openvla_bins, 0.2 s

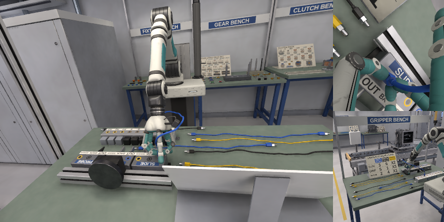R -28 168 576, 4 100 -8, -98 6 20, 12, tips 0 -14 133, 99 -32 141, 7 12 131, -5 13 132, -89 -29 145. Base. Camera 473, -11 -91 -41

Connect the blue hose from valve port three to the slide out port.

128 128 129 148 127 124 0 128 128 128 128 128 128 128 128 128 128 128 128 128 128 128 128 128 128
